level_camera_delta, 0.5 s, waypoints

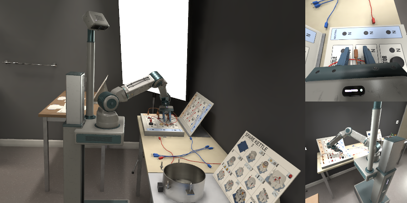R 159 593 1912, 12 68 -73, -99 -1 -17, 37. Base. Camera 683, 2 23 97, 100 -7 0

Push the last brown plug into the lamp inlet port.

R503531500497501500486 B500500500
